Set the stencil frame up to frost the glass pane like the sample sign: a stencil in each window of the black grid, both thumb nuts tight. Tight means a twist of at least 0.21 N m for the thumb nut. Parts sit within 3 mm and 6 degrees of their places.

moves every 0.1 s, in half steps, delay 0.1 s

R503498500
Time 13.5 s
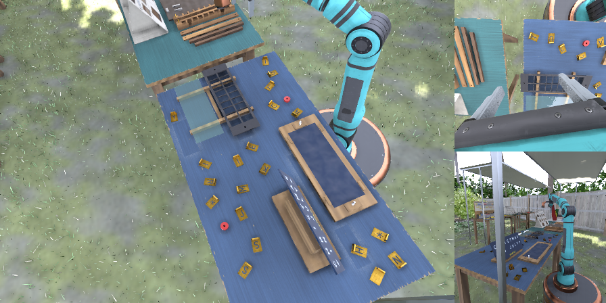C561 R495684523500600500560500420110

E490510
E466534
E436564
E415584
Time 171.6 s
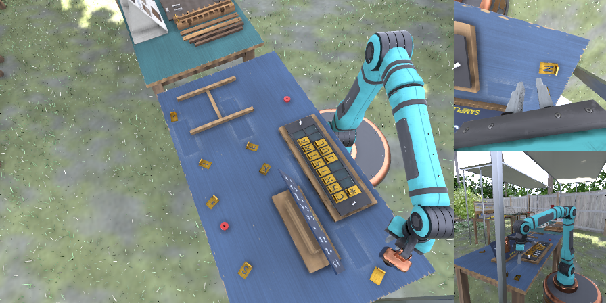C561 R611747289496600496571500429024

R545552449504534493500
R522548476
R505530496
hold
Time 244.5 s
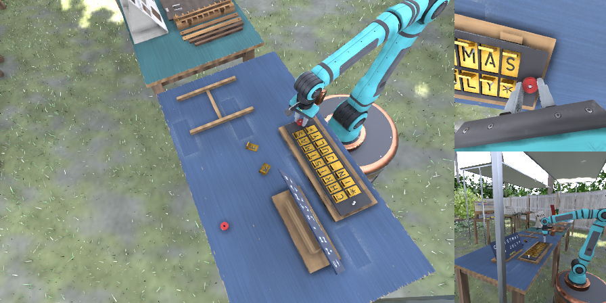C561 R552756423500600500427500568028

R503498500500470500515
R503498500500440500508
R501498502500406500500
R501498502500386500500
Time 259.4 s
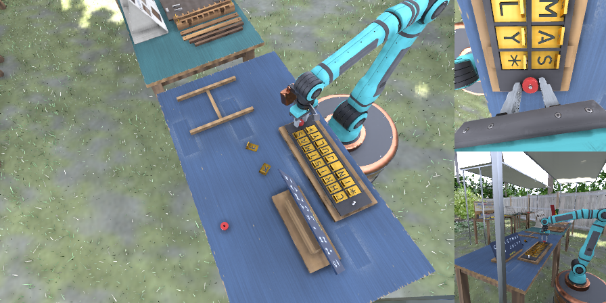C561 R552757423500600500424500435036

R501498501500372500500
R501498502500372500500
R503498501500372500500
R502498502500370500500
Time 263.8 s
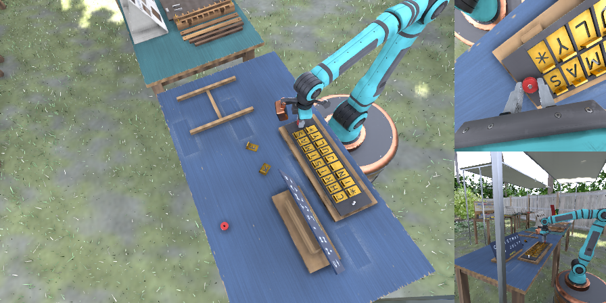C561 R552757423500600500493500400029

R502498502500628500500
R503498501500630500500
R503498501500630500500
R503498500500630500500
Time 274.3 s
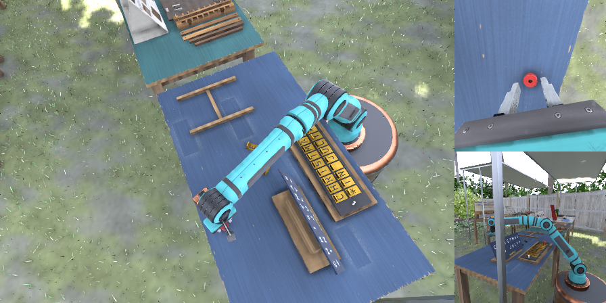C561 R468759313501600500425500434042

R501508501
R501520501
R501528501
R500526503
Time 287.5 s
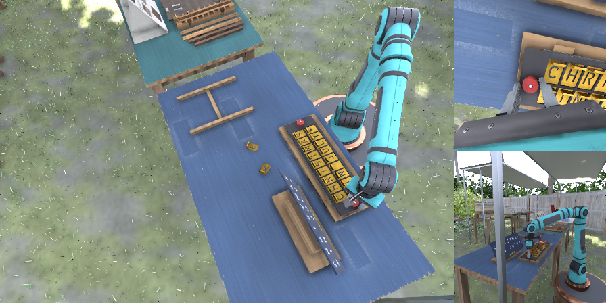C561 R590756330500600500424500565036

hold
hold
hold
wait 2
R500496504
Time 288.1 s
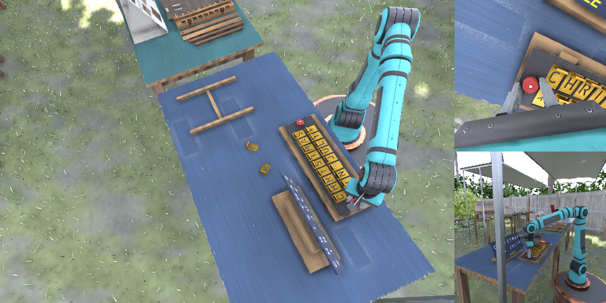C561 R590756330500600500415500553036

hold
hold
hold
R501498502500528500464
R501498502500560500500
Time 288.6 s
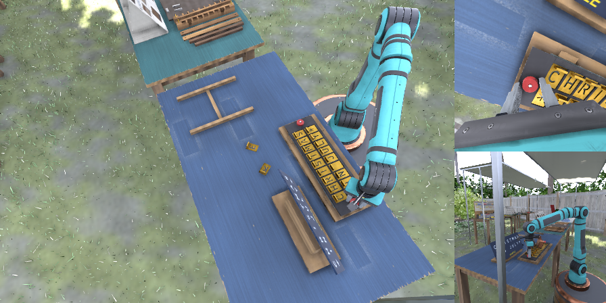C561 R590756330500600500415500553036

R501498502500596500500
R500498503500614500500
R500498503500626500500
R499498502500628500500
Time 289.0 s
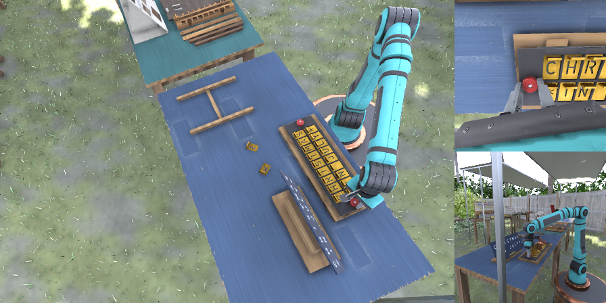C561 R590756330500600500452500588028

R499498502500630500500
R500498504500630500500
R500498504500630500500
R499498504500628500500
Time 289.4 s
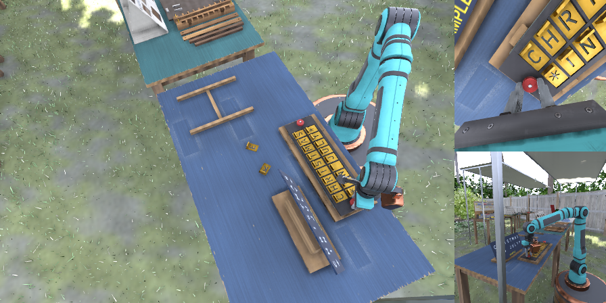C561 R590756330500600500532500595028

R500498504500628500500
R501498504500628500500
R501498506500630500500
R500498504500630500500
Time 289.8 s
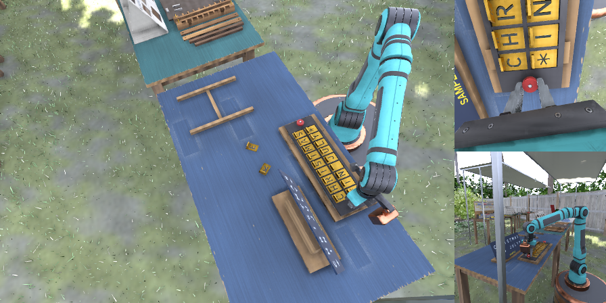C561 R590756330500600500591500541028

R501498504500630500500
R502498504500628500500
R501498504500628500500
R502498504500628500500
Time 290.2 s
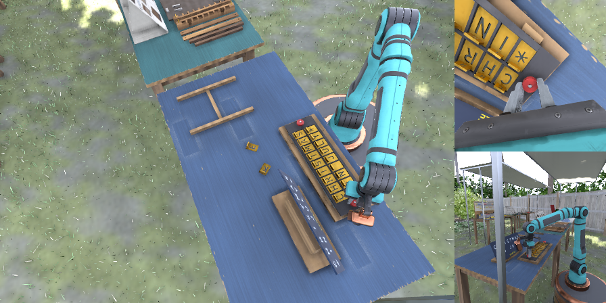C561 R589756330500600500592500460028

R501498504500628500500
R502498504500630500500
R502498504500630500500
R503498503500630500500
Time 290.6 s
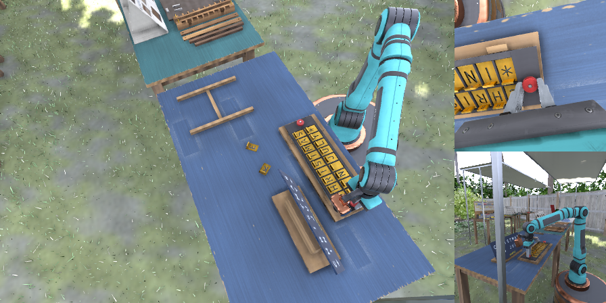C561 R589756330500600500533500406028

R503498504500628500500
R502498504500628500500
R503498503500628500500
R502498504500628500500
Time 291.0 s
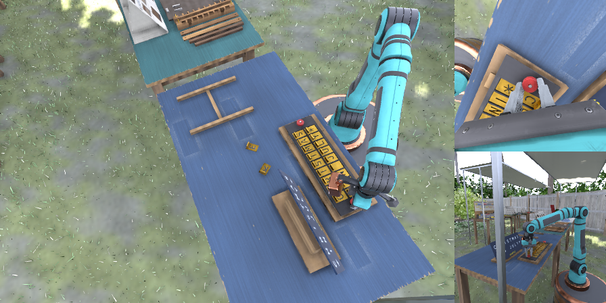C561 R589756330500600500453500412028

R503498503500628500500
R502498501500618500500
R502498501500602500500
R501498502500566500500
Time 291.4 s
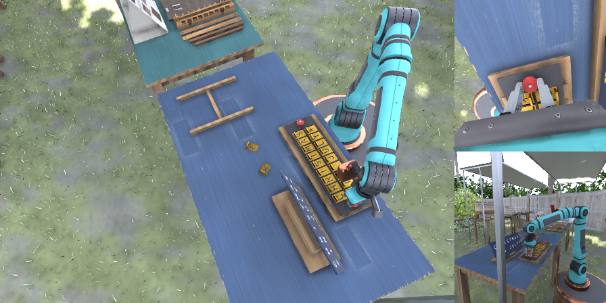C561 R589756330500600500404500473028

R502498502500532500500
hold
hold
hold
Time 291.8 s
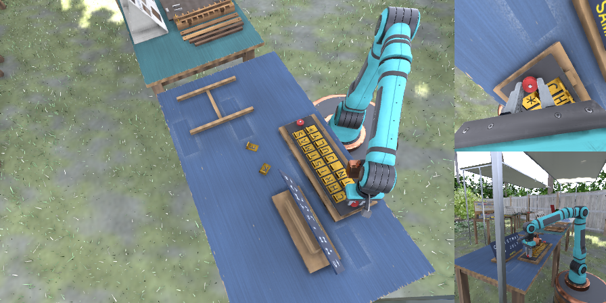C561 R590756330500600500400500503028

R502496502500472502514
R502496502500440502508
R500498502500404500500
R500498502500384500500
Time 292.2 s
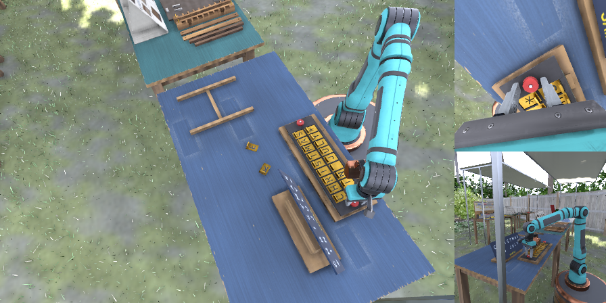C561 R590756330500600500401500487036

R499498502500374500500
R501496503498372499500
R500496503498372499500
R500496503498372501500
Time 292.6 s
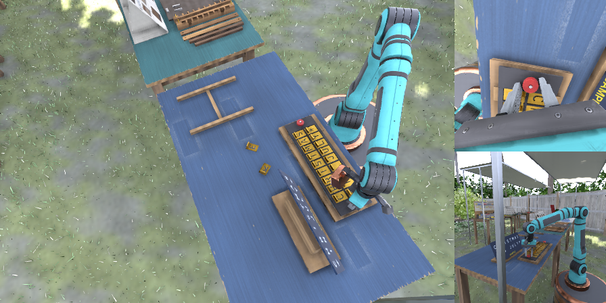C561 R590756330500600500437500422036

R501498502498370501500
R501498504498370501500
R500498504500370500500
R499496504500372500500
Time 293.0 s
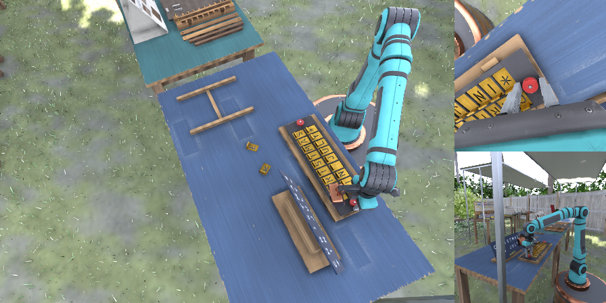C561 R590756330500600500515500401036

R501496503500372500500
R501498503498372499500
R500498503499370499500
R499498503498370501500
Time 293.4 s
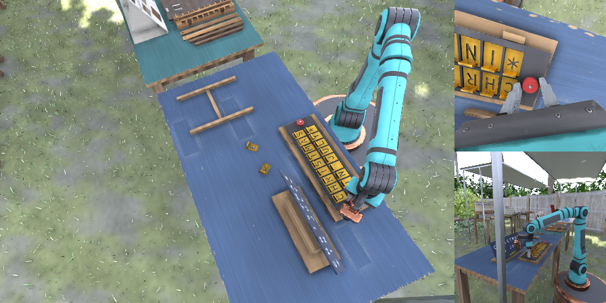C561 R590756330500600501583500444036

R501496502500372500500
R500496502500372500500
R500496502500372500500
R500498502500370500500
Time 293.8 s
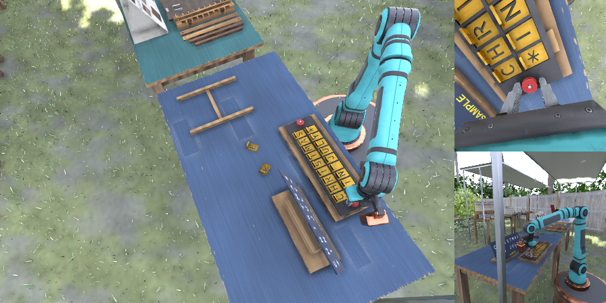C561 R590756330500600501597500523036

R501498503500370500500
R500498503500372500500
R500498503500372500500
R499496503500372500500
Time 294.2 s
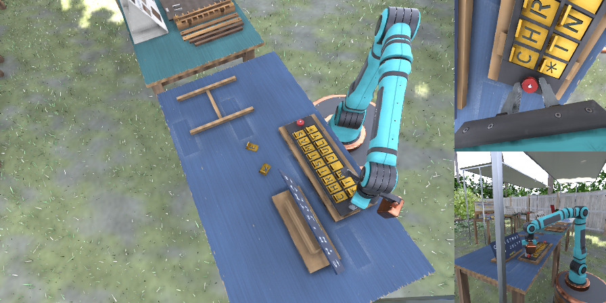C561 R590756330499600500548500588036

R501498502502370499500
R500498502502370500500
R500498502500372500500
R499496502500384500500
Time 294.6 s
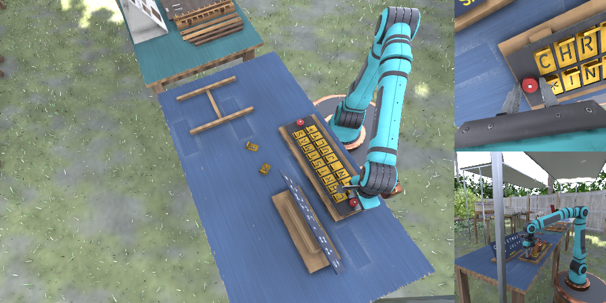C561 R590756330500600500468500595036

R501496503500400500500
R502498501500434500500
R501498502500468500500
hold
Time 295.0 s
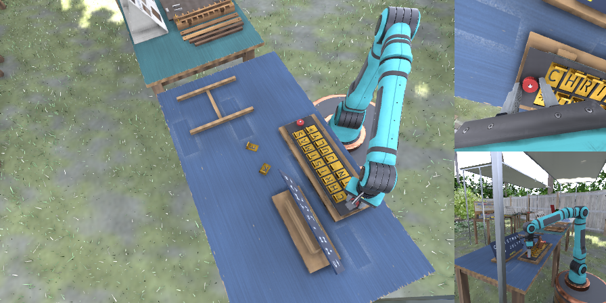C561 R590756330500600500417500556036

hold
R500498504500530500464
R500498504500560500500
R501498502500594500500
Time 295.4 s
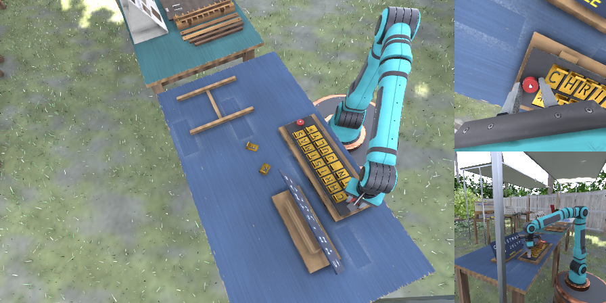C561 R590756330500600500417500556029

R500498503500614500500
R500498503500628500500
R501498503500630500500
R501498502500630500500
